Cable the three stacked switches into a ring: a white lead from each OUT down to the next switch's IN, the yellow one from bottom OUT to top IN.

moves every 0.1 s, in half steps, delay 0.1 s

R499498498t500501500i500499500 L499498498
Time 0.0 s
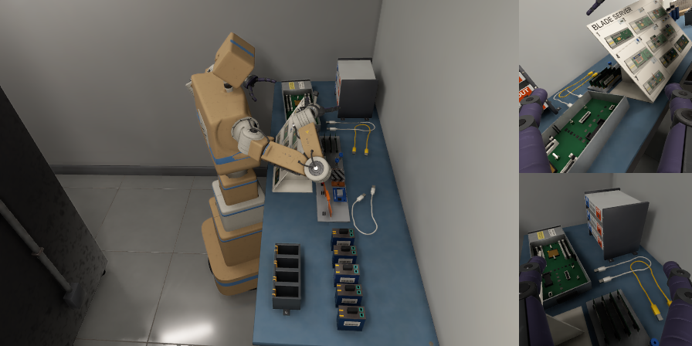C544 R552745604542529586589505455126t500426646i500574647e535747497 L485772682567507426429534439126t500575646i500426647e387780712

R502492486t500512500i500488500
R509486469
R517478448t500510499i500490499
R525472432t500507499i500490499 L498496497
R527470428t500506500i500489500
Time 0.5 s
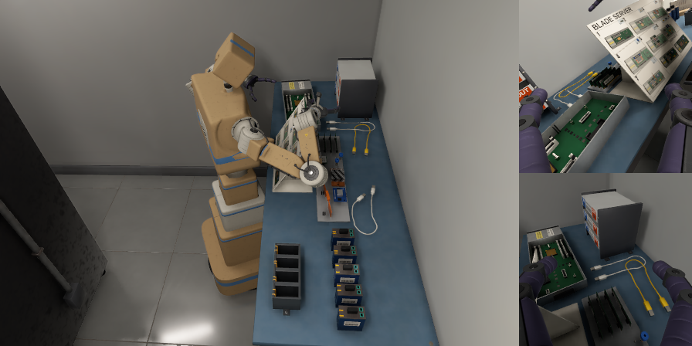C544 R555742596542530586589505455104t500439646i500560647e531746491 L485772682567507426429534439126t500575646i500426647e387780712

R525472432t500505500i500488500
R519476444t500506500i500488500
R513482461t500507500i500488500
R508488477t500508500i500488500
Rt500508500i500488500
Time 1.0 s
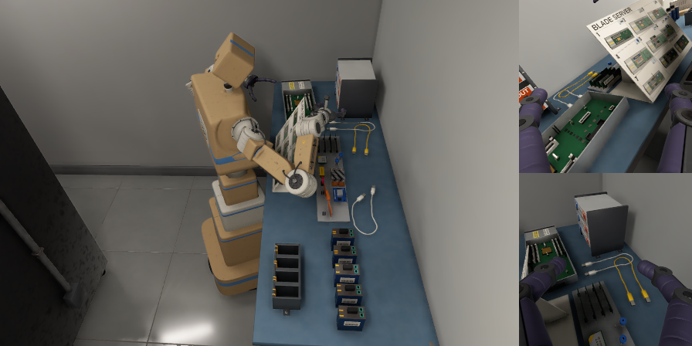C544 R560737582542529586589505455076t500449646i500542647e518743477 L485772682567507426429534439126t500575646i500426647e387780712

Rt500508500i500488500
Rt500508500i500488500
Rt500509500i500488500
Rt500512500i500495500
Rt500512500i500495500
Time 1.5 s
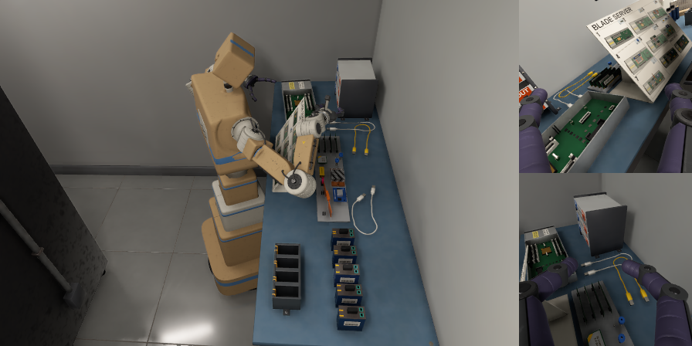C544 R560736581542529586589505455045t500463646i500524647e517743476 L485772682567507426429534439126t500575646i500426647e387780712

R496496498t500512500
Rt500502500i500495499
Rt500509497i500483494
R497496500t500504499i500495499
Rt500511497i500489496
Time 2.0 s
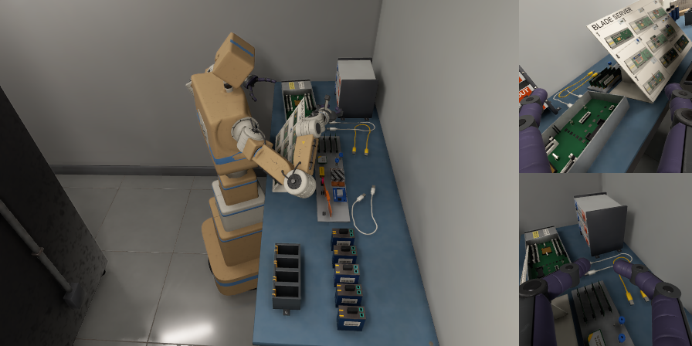C544 R560736581542529586589505455019t500478645i500513644e517743476 L485772682567507426429534439126t500575646i500426647e387780712

R497496500t500498502i500508503 L497496500
R497486500t500498502i500509503e501492502 L497486500e504494499
R497468500t500497502e502480503 L497470500e508482497
R497454500e505468506 L499454498e509468499
R499448498e508464507 L499446498e507462500
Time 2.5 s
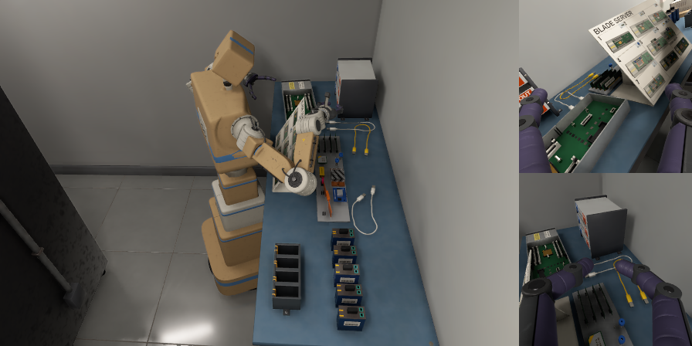C544 R560732581542529586589505455024t500479646i500520647e518741477 L485768682567507426429534439126t500575646i500426647e387778711

R499448498e508464507 L497448500e507462500
R497458500e502464503 L497458500e506464498
R497472500e498476501 L499472498e503472498
L499488498e502488499
Le503500500
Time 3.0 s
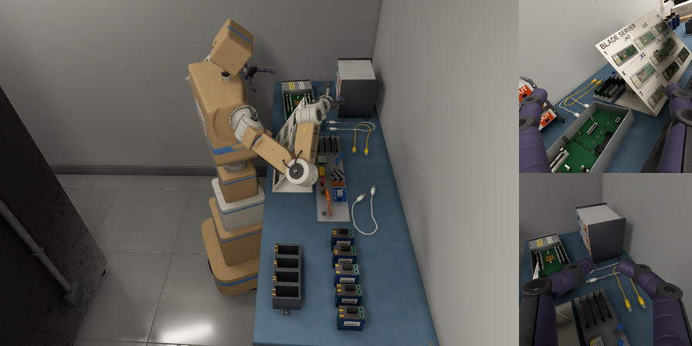C544 R560722581542529586589505455025t500479646i500520647e519731478 L485758682567507426429534439126t500575646i500426647e389769711

hold
hold
hold
B501501502
B504507509
B509516521
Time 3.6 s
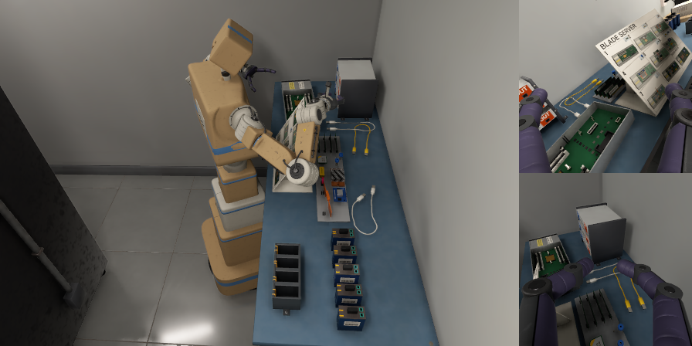C544 R560722582542529586589505455025t500479646i500520647e519731479 L485758683567507426429534439126t500575646i500426647e389769711

B513525535
B518534547
B522541556
B525547564
B526553572
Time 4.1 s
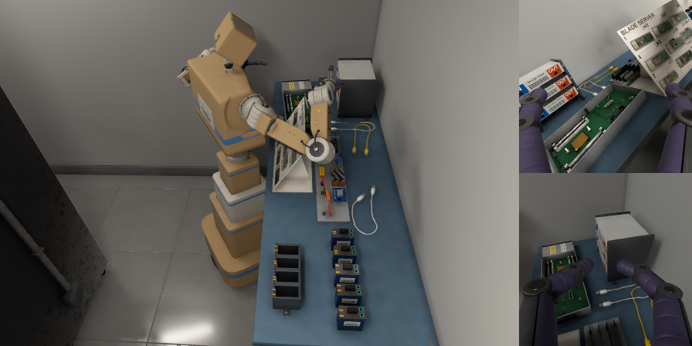C544 R564722620527529592595505470025t500479646i500520647e538731507 L473758707578507438440534428126t500575646i500426647e376769719

B527556576
B529558579
B529557577
R498498497502500499500 B527555575
B525550568
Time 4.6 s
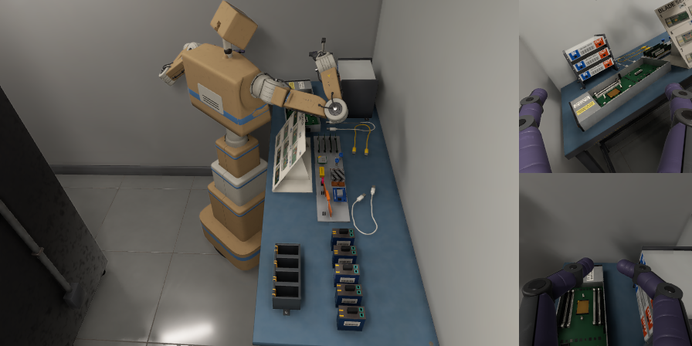C544 R555722686501529596600505498025t500479646i500520647e561731568 L444758744592507462462534414126t500575646i500426647e347769728

B523545561
B519537551
B515529540
B511520528
B506511516
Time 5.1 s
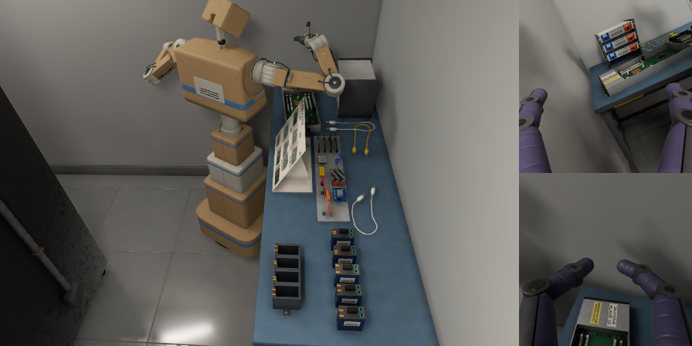C544 R537722728482529594598504517025t500479646i500520647e567731617 L417758764598507480479534408126t500575646i500426647e324769729

hold
hold
hold
hold
hold
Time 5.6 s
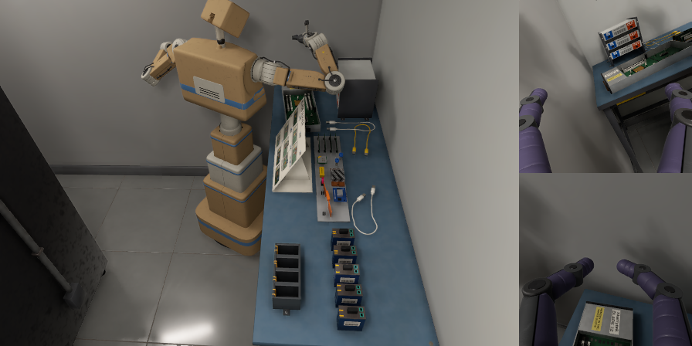C544 R536722731481529594598505519025t500479646i500520647e567731624 L415758765598507482481534408126t500575646i500426647e321769729

R512504489495504506500 Lt500488500i500512500
R528512474488510511500
R544520463483514517500 Lt500490499i500511499
R553524457479518523500 Lt500493499i500510499
R563532447473522527500 Lt500494500i500512500
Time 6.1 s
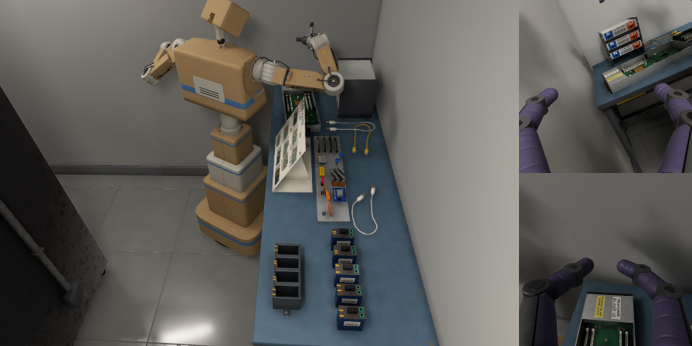C544 R543725726485536592598516510025t500479646i500520647e565729618 L415758765598507482481534408105t500562646i500440647e322769729

R568540438468524531500 Lt500494500i500513500
R563544434465528530500 Lt500494500i500513500
R551544431466530528500 Lt500493500i500512500
R540548429466532528500 L499498498t500492500i500512500
R530550426464532526500 Lt500492500i500512500
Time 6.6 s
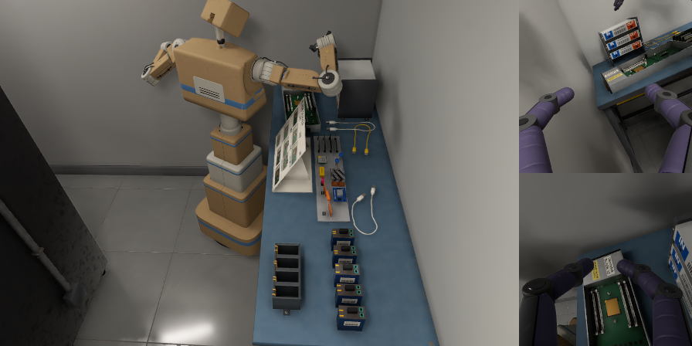C544 R559737709493558581589541478025t500479646i500520647e559719603 L415758765598507482481534408075t500551646i500459646e322769729

R525552425462530526500 Lt500492500i500512500
R523552426462530526500 Lt500492500i500512500
R522554425462532526500e483462487 Lt500490500i500512500
R520552426463532524500e478448487 Lt500488500i500505500
R519552424463530524500e481448494 Lt500488500i500505500
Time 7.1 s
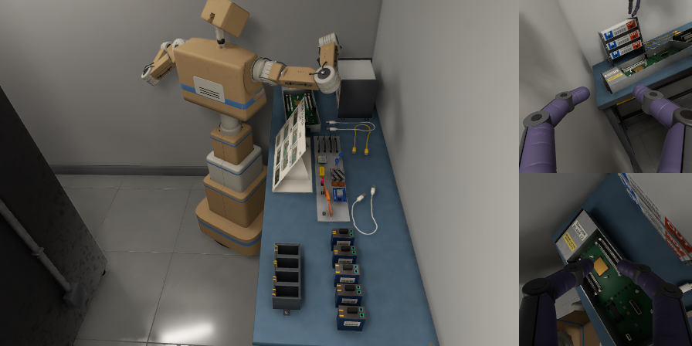C544 R566752689497580559566547441025t500479646i500520647e554711598 L415758765598507482481534408044t500537646i500476647e322769729

R520552426463530524500e486450505 Lt500488500
R521554427463530524500e489450513 Lt500498500i500504499
R522552429463530524500e497452522 Lt500492497i500516495
R524550431463532524500e508464534 Lt500498499i500503499
R526550434464532526500e513466545 Lt500491498i500509497
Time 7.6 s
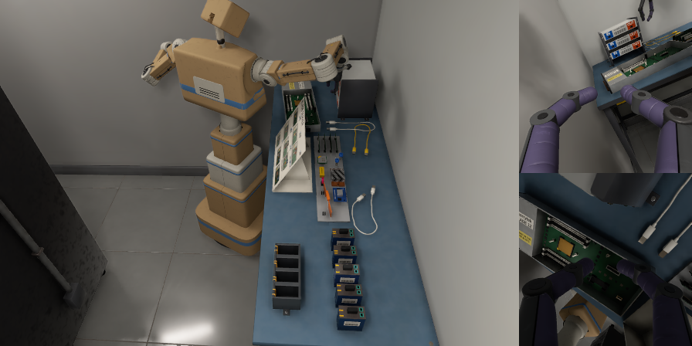C544 R572767669488594532535534413025t500479646i500520647e551698599 L415758765598507482481534408019t500523645i500487644e322769729

R532552435466530528500e518468559 Lt500499502i500492503
R537554436466530528500 Lt500500501i500499501
R539554444467530529500 Lt500502501i500492502
R536554451470528530500 Li500495501
R526564461477522522500
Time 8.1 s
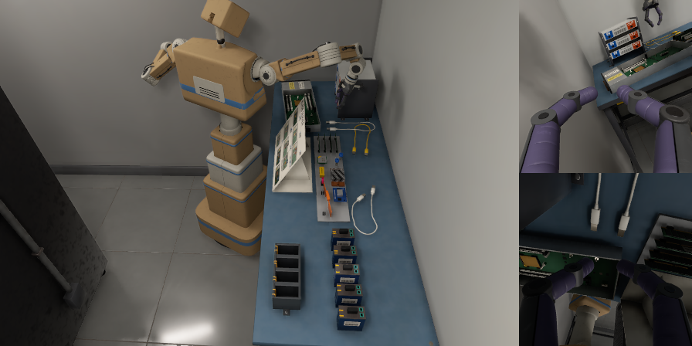C544 R580782653467594509501510401025t500479646i500520647e557693616 L415758765598507482481534408021t500521646i500483646e322769729

R510572473484514512500
R495572484492508506500
R485562493
R485548496
R487532499
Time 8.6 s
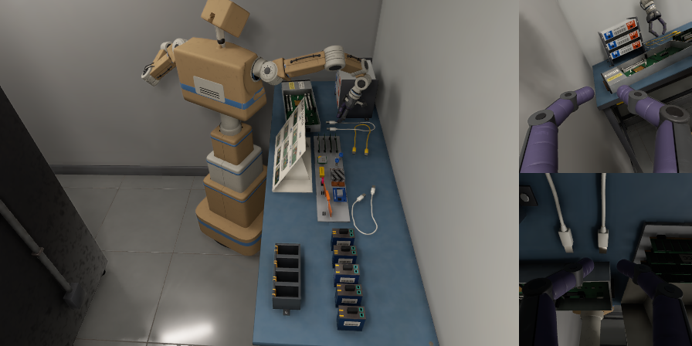C544 R581800648459591503492500400025t500479646i500520647e564703627 L415758765598507482481534408024t500521646i500480646e322769729

R493516500
hold
hold
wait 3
L496496498
R498496501
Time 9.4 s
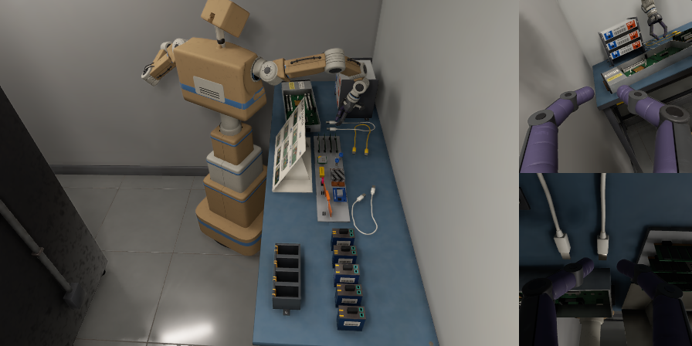C544 R580803648459591504492500400025t500479646i500520647e565705626 L415758765598507482481534408024t500521646i500480646e322769729

hold
L496498498
hold
hold
R493516500
R488534504500498500500
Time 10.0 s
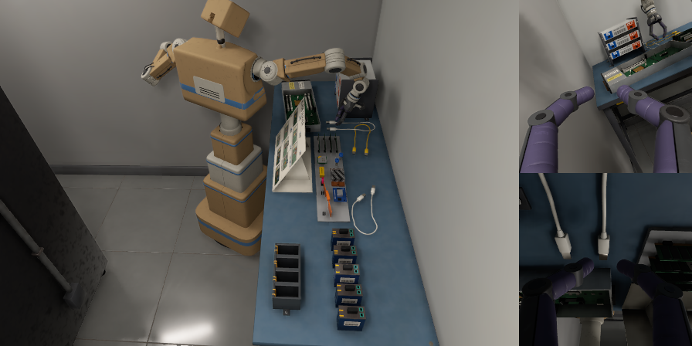C544 R580803649459591503492500400025t500479646i500520647e565705627 L415757765598507482481534408024t500521646i500480646e321769729

R485542503
R485542503
R487532499
R492520499
R494508499
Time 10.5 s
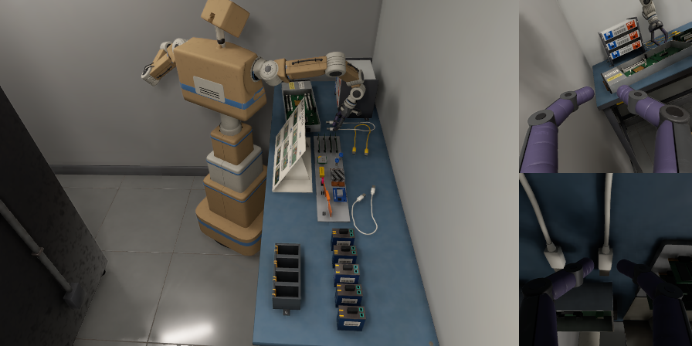C544 R577813649459591503493500400025t500479646i500520647e566711628 L415757765598507482481534408024t500521646i500480646e321769729

hold
hold
R499500498t500505500i500495500
R499502498
R497502500t500505500i500495500
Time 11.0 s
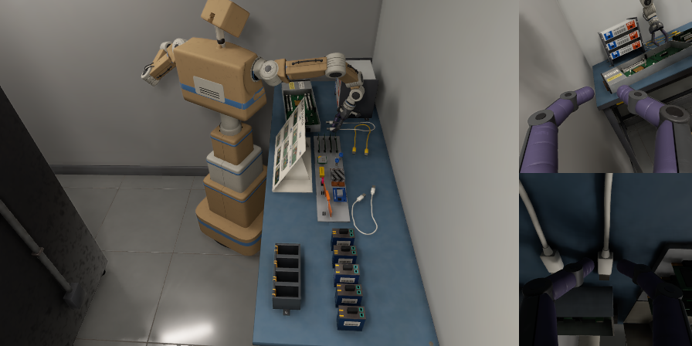C544 R577815649459591503493500400023t500480646i500520647e567712627 L415757765598507482481534408024t500521646i500480646e321769729

Rt500505500i500494500
Rt500506500
R498500501t500506500i500493500
R498498501t500506500i500493499
R498496501t500505498i500490497
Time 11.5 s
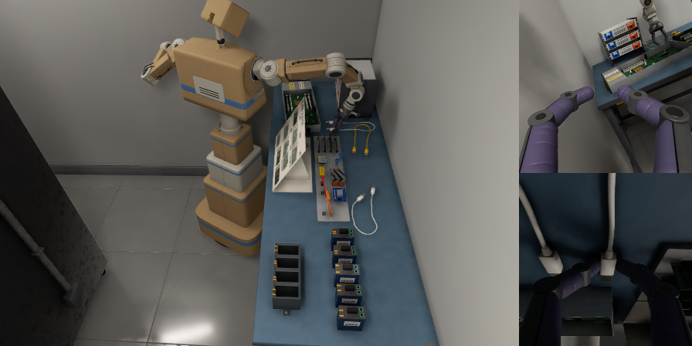C544 R577815649459591503493499400014t500488647i500518648e567711628 L415757765598507482481534408024t500521646i500480646e321769729

R502486499t500513493i500477489
R503474498t500521488i500467482
R506458498t500515492i500476488
R509448499500502500500t500510495i500483493
R507450500501508502500 L497498500
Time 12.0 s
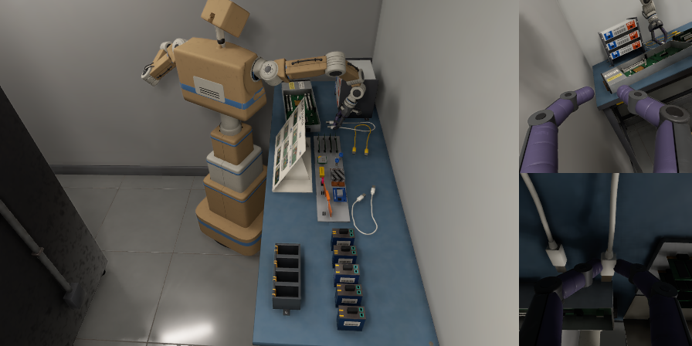C544 R578810650460591503492500400010t500489646i500516647e566709627 L415757765598507482481534408024t500521646i500480646e321769729

R503458498501518504500t500512495i500481492
R500468497503528508500t500511495i500483493e495506469
R499474498505534506500
R498476497505536506500t500513494i500481492
R498476497504536509500t500511495i500483493
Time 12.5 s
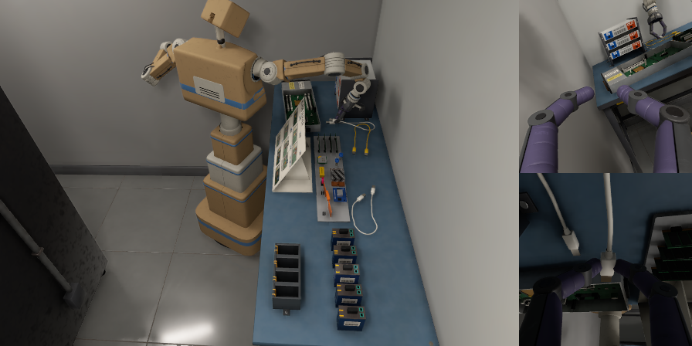C544 R580800650458590514473502404011t500489646i500516647e564707620 L415757765598507482481534408024t500521646i500480646e321769729

R496474498504536509500
R496474498505536506500
R495474496505536506500e483520453
R493472498506534508500t500513494i500480491e481512457
R496470501506532508500t500511495i500483493e479500458
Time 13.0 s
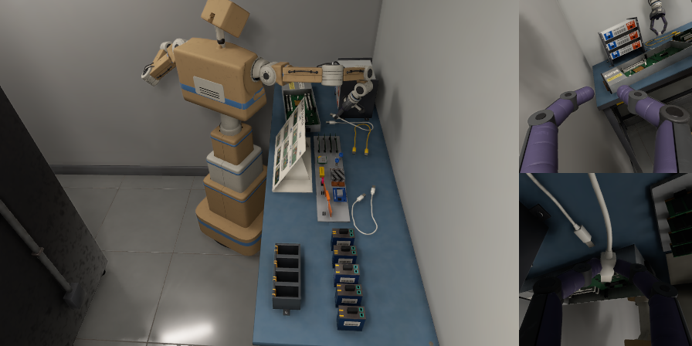C544 R579794650460586532443503418011t500489646i500516647e560713608 L415757765598507482481534408024t500521646i500480646e321769729

R496470501505534506500
R497470500505536506500
R498470497506536508500
R498468497506536508500
R500464497505536506500
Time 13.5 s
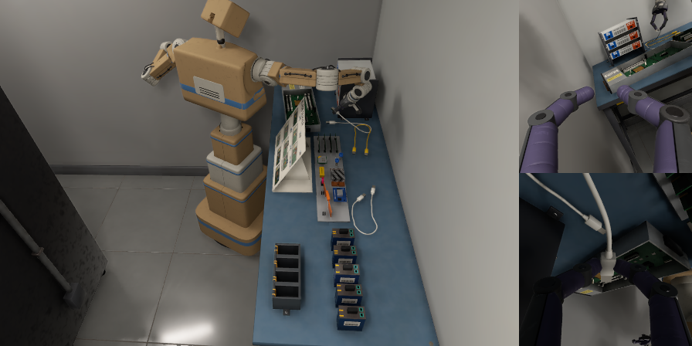C544 R579787650467581548419502441011t500489646i500516647e553710597 L415757765598507482481534408024t500521646i500480646e321769729

R508442497506536505500
R514418495507538502500
R519402496507536502500
R524398495507536502500
R529396496507536502500t500513494i500481492
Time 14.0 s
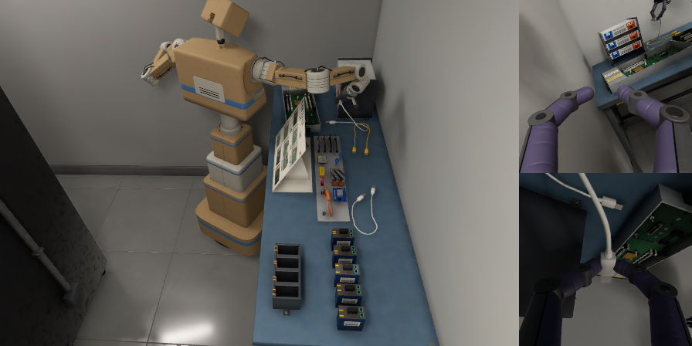C544 R583770650482577561404501471010t500489646i500516647e542705587 L415757765598507482481534408024t500521646i500480646e321769729

R529394496506536501500t500515493i500478490
R527396500506536501500t500517491i500474487
R527396503508536501500t500519490i500471485
R525398511507536500500t500521489i500468483
R524398520504536499500t500523487i500465480
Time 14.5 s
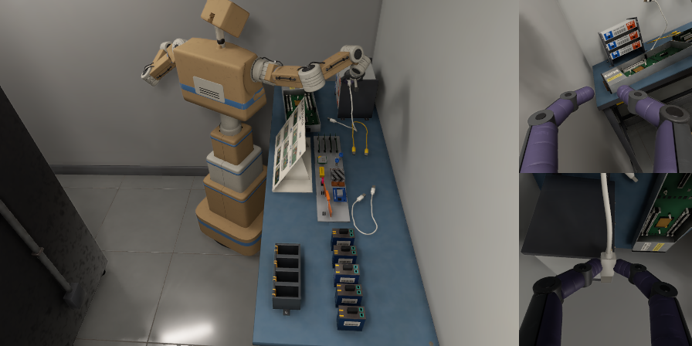C544 R591743649503574568400501504010t500489645i500516647e536700584 L415757765598507482481534408024t500521646i500480646e321769729

R521400532504536499500
R518402539504538499500
R518404541504538499500
R516406543503536498500
R516410543503536498500
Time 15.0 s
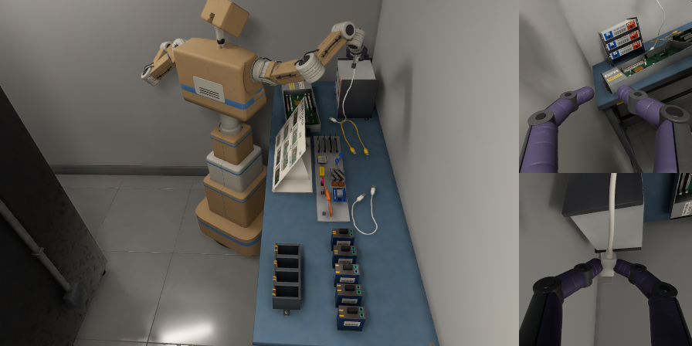C544 R598717657527572565407500538009t500490645i500516647e535690589 L415757765598507482481534408024t500521646i500480646e321769729

R515414541504534499500
R513426535503528500500
R511436529502524499500e493458545
R507452520503518498500e499474533
R504466512502512499500
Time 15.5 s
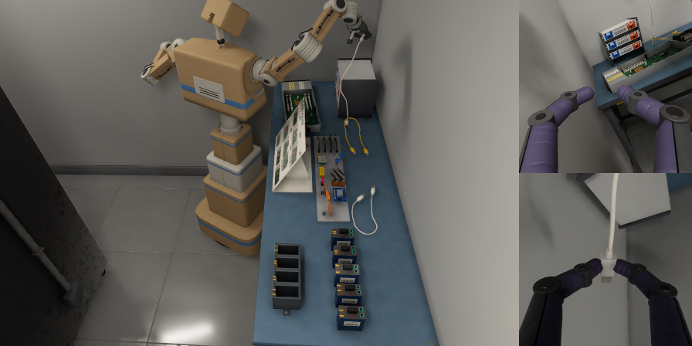C544 R603697668544571555422500562009t500490645i500516647e533675601 L415758765598507482481534408024t500521646i500480646e321769729

R502480506502506499500
hold
hold
hold
hold
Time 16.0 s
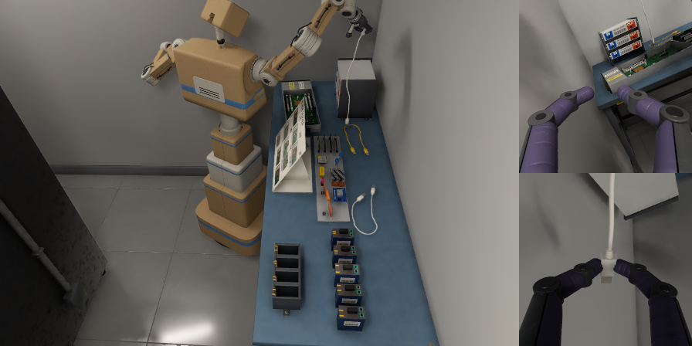C544 R604693670548570553426500567009t500490645i500516647e532672604 L415757765598507482481534408024t500521646i500480646e321769729

hold
hold
hold
hold
hold
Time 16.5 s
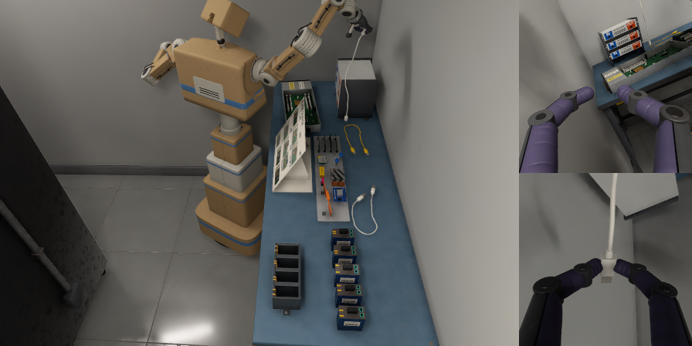C544 R604693670548570553425500567009t500490645i500516647e532672604 L415757765598507482481534408024t500521646i500480646e321769729

hold
hold
hold
hold
hold
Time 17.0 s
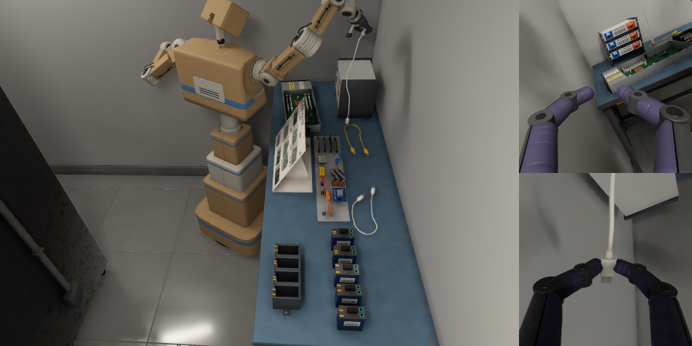C544 R604693670548570553425500567009t500490645i500516647e532672604 L415757765598507482481534408024t500521646i500480646e321769729

hold
hold
hold
hold
hold
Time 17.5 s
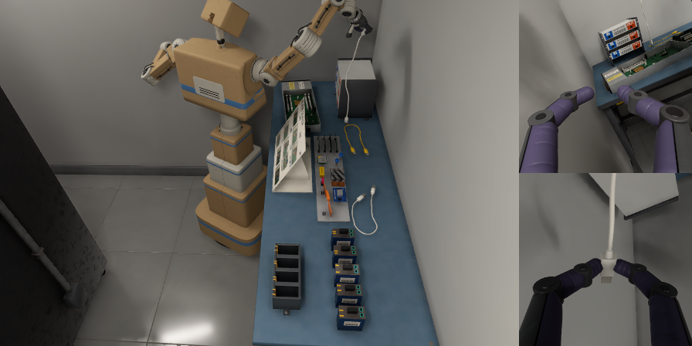C544 R604693670548570553425500567009t500490645i500516647e532672604 L415757765598507482481534408024t500521646i500480646e321769729

hold
hold
hold
hold
hold
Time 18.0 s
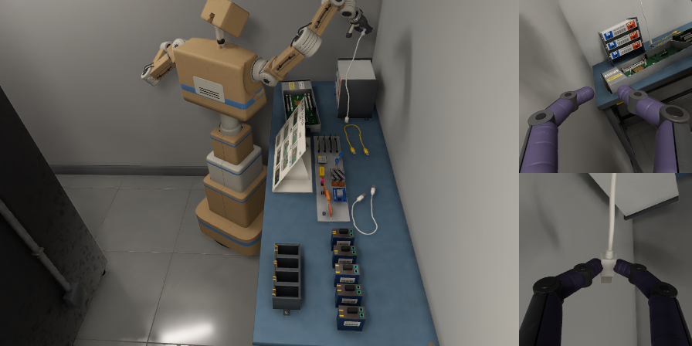C544 R604693670548570553425500567009t500490645i500516647e532672604 L415757765598507482481534408024t500521646i500480646e321769729

hold
hold
hold
hold
hold
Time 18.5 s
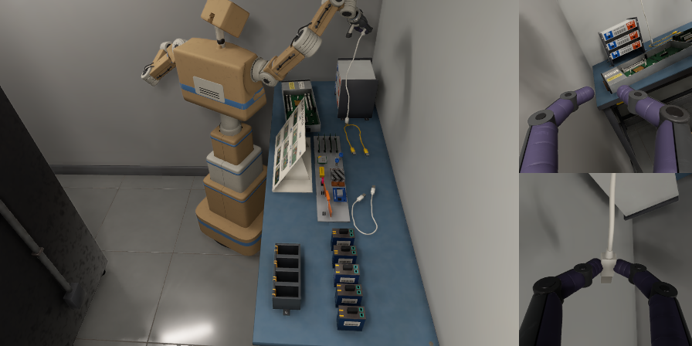C544 R604693670548570553425500567009t500490645i500516647e532672604 L415757765598507482481534408024t500521646i500480646e321769729

hold
hold
hold
R491508494498506501500
R482522493498514504500
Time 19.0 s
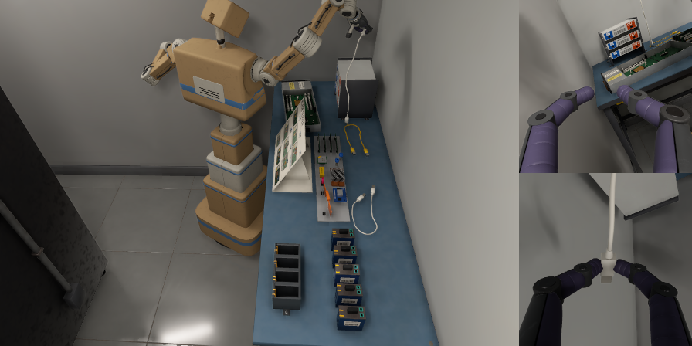C544 R604693670548570553425500567009t500490645i500516647e532672604 L415757765598507482481534408024t500521646i500480646e321769729

R475534489496522505500
R469544488496526508500
R463552487494528509500
R461560487493532510500e482494493
R461564487493534510500e480486500
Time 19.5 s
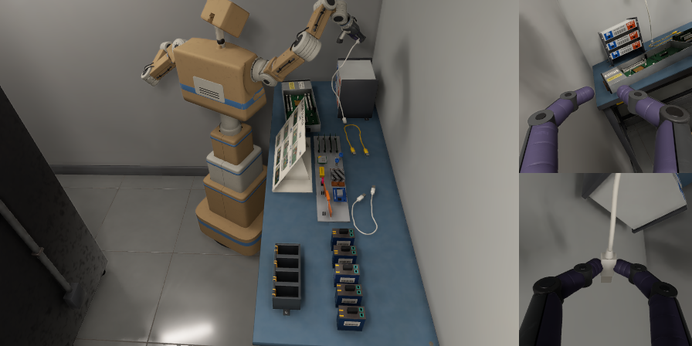C544 R598703667553574541440499580009t500490645i500516647e531675600 L415757765598507482481534408024t500521646i500480646e321769729

R459562488494534512500
R453566487492530516500
R453570487491524521500
R448578486490518527500e496488515
R446580487491512531500e499492513
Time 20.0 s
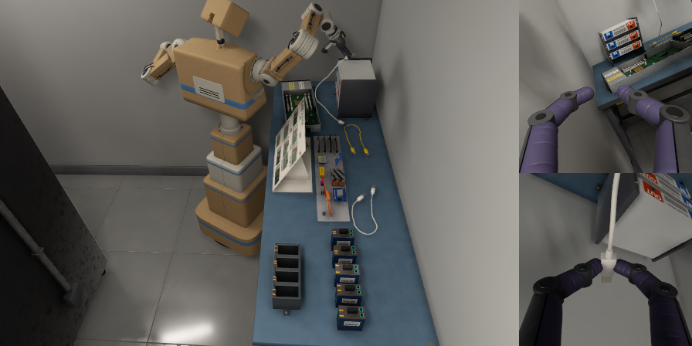C544 R586722664552583520465500594009t500490645i500516647e529672601 L415757765598507482481534408024t500521646i500480646e321769729

R441582486490510534500
R443582490490510534500
R444582494490510534500
R447578502491510531500
R453576520495514524500
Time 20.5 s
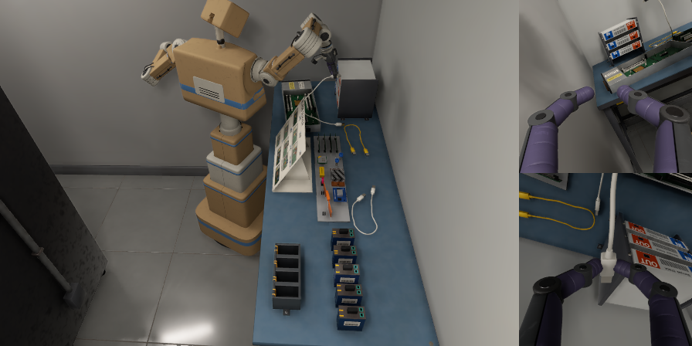C544 R571745661528596508476499597009t500490645i500516647e534673605 L415757765598507482481534408024t500521646i500480646e321769729

R462572540498518511500
R473562562504520495500
R482554577507524482500e539494600
R490550584508524477500t500522488i500464479e540504619
R494550584510522476500e538518630
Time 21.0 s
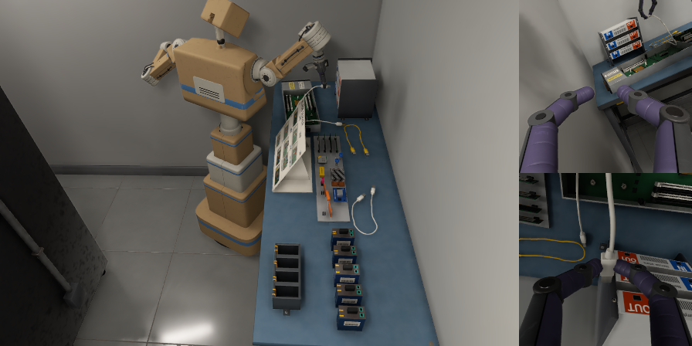C544 R562763674524597502493500600009t500490645i500516647e545673622 L415757765598507482481534408024t500521646i500480646e321769729

R499554570510516483500e537534612
R507556550506510491500e533540582
R514552522
R516546505503500498500
R512532499
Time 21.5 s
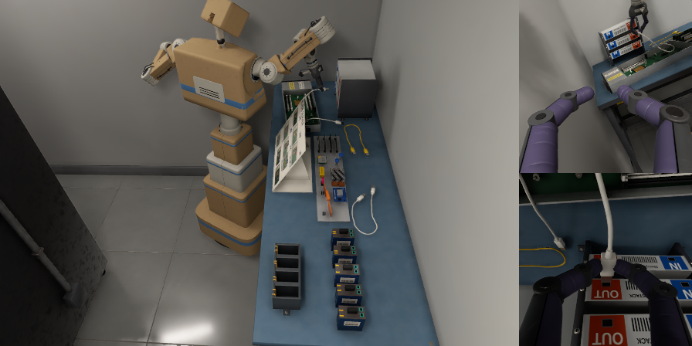C544 R563778689536593501506496600009t500490645i500516647e553681649 L415758765598507482481534408024t500521646i500480646e321769729

R508520497e517524503
R504508499t500520490i500467482e513518498
Rt500514494i500476488
Rt500509496i500482492
hold
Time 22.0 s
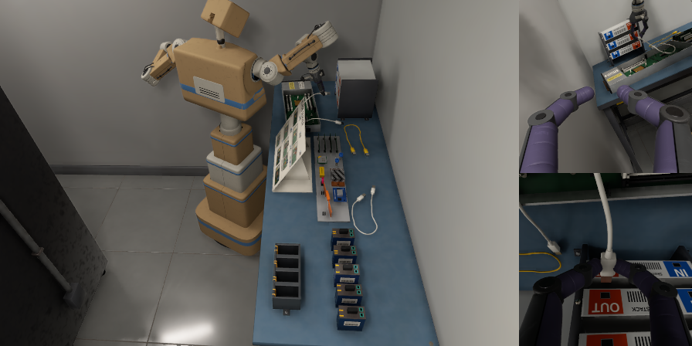C544 R565784689537593503505495600010t500489646i500516647e557686650 L415758765598507482481534408024t500521646i500480646e321769729

R500498497
R515498497t500511496
R530498498500500497500
R538498497
R535498497500498497500
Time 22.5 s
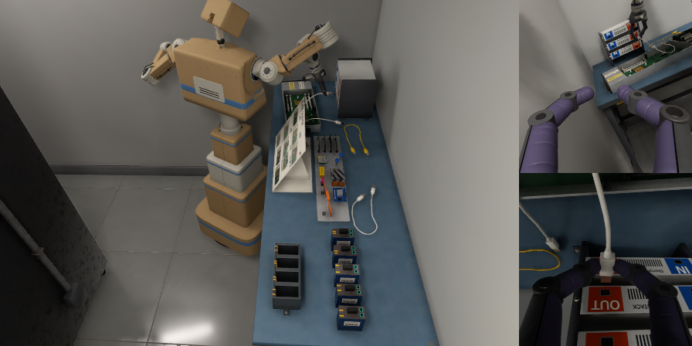C544 R569784689538593503505495600011t500488646i500515646e557686648 L414758765598507482481534408024t500521646i500480646e321769729

R525498497
R515498497
hold
Rt500512495i500484493
hold
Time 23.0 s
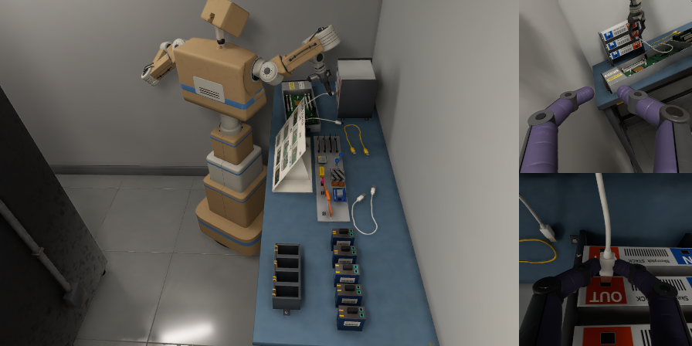C544 R574784689538592503504495600011t500488646i500515646e559688645 L415757765598507482481534408024t500521646i500480646e321769729

hold
R504496499494504502500
R510496503487506502500
R511496502490506503500
R510496500496502501500
R509498496
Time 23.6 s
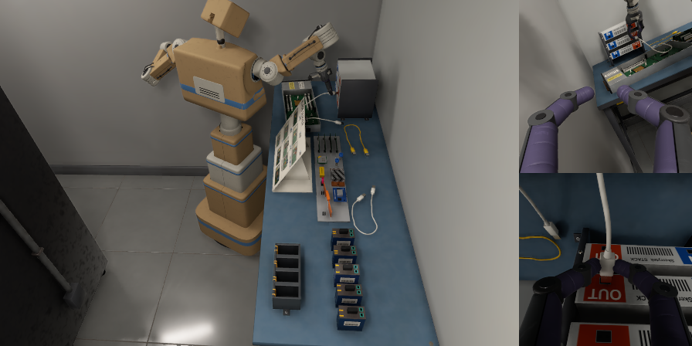C544 R576784689537593496508501600011t500488646i500515646e558687650 L415758765598507482481534408024t500521646i500480646e321769729

R511498495
R508498497
hold
Rt500515493i500480491
Rt500517492i500477489
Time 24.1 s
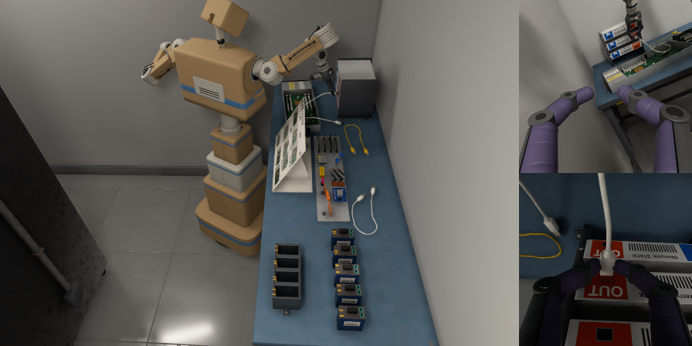C544 R578784689537593496507502600011t500488646i500515646e558687649 L414758765598507482481534408024t500521646i500480646e321769729

R503498498t500520490i500472486
R508498497t500522488i500469483
R515498497t500524487i500466481
R519498496
R524498495
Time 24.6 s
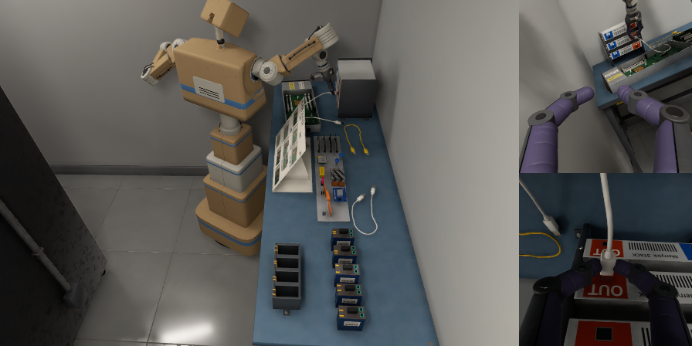C544 R579784689537593496507502600009t500489646i500515646e558688649 L414758765598507482481534408024t500521646i500480646e321769729

R524500495
R525498497
hold
R524498495
hold
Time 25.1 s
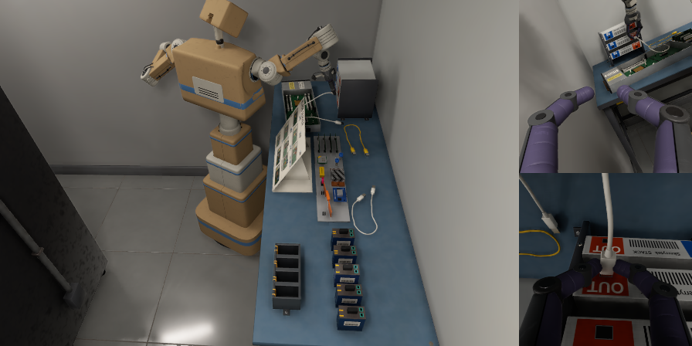C544 R580784689536593496507502600009t500489646i500515646e559688648 L414758765598507482481534408024t500521646i500480646e321769729

hold
hold
R510498497
R500498497
R496498498
